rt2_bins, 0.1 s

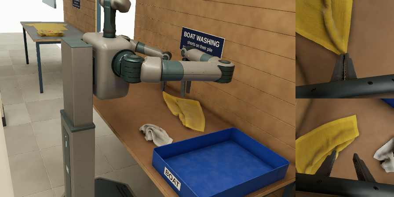R 553 -50 1005, 7 -1 -100, -92 -40 -6, 54. L 641 322 875, 1 0 -100, -100 1 -1, 5. Base. Camera -452 -1239 1611, 48 78 -40, 87 -49 8

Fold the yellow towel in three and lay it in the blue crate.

0 132 134 127 126 127 140 147 123 129 128 128 128 128 243 128 128 128
